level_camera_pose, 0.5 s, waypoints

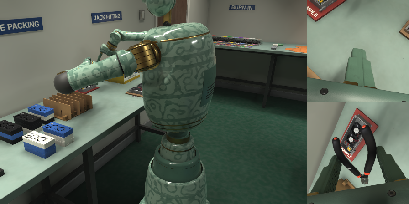R -341 423 1690, -51 86 1, 83 49 28, 57. L -330 470 1416, -2 64 77, 100 0 3, 0. Base. Camera 607, 0 38 92, 100 0 0
R415606673449586501583549528057 L417617604498564577600500503000 B500500500

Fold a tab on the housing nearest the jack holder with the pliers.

R415606672449586501583549528047 B482451435
